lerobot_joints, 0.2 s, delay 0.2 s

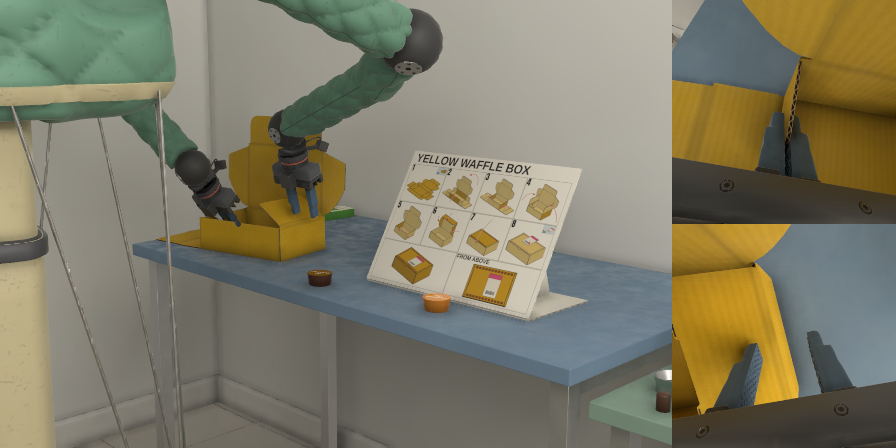R joints 70 -1 -112 89 49 -63 -97, 605 307 111, 28 17 -95, 41 -91 -5, 45. L joints 32 76 -88 111 -6 -50 -67, 528 565 43, 59 26 -76, 40 -92 0, 2. Torso joints 931. Base. Camera -364 -1690 509, 46 87 -19, 88 -47 -1
{"right_j1.pos": 69.9, "right_j2.pos": -1.3, "right_j3.pos": -112.3, "right_j4.pos": 89.1, "right_j5.pos": 48.7, "right_j6.pos": -62.6, "right_j7.pos": -97.2, "right_grip.pos": 41, "left_j1.pos": 31.8, "left_j2.pos": 76.5, "left_j3.pos": -87.9, "left_j4.pos": 111.3, "left_j5.pos": -5.9, "left_j6.pos": -50.4, "left_j7.pos": -67.3, "left_grip.pos": 2, "t1.pos": 931.4, "forward.pos": 0.0, "left.pos": 0.0, "turn_left.pos": 0.0}

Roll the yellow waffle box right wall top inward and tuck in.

{"right_j1.pos": 64.4, "right_j2.pos": 2.7, "right_j3.pos": -108.4, "right_j4.pos": 87.1, "right_j5.pos": 49.2, "right_j6.pos": -47.6, "right_j7.pos": -100.5, "right_grip.pos": 42, "left_j1.pos": 30.4, "left_j2.pos": 75.7, "left_j3.pos": -87.8, "left_j4.pos": 110.5, "left_j5.pos": -12.0, "left_j6.pos": -51.2, "left_j7.pos": -63.8, "left_grip.pos": 0, "t1.pos": 930.6, "forward.pos": 0.0, "left.pos": 0.0, "turn_left.pos": 0.0}
